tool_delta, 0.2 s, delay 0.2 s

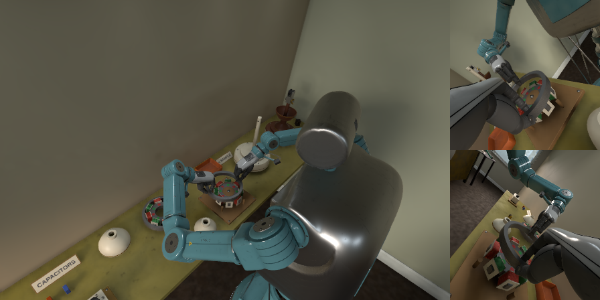R 134 859 792, -18 98 -10, -86 -21 -47, 0, tips 15 38 124, 16 58 125, 6 44 63. L -5 860 717, 18 98 10, -86 21 -47, 0, tips 16 -38 124, 16 -58 125, 7 -45 63. Base. Camera 1733, 5 65 75, 100 -8 0

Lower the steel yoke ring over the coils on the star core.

R509482503500499505500t503525488i505474488m500500500 L502484510500501505501t503475489i505525488m500500500
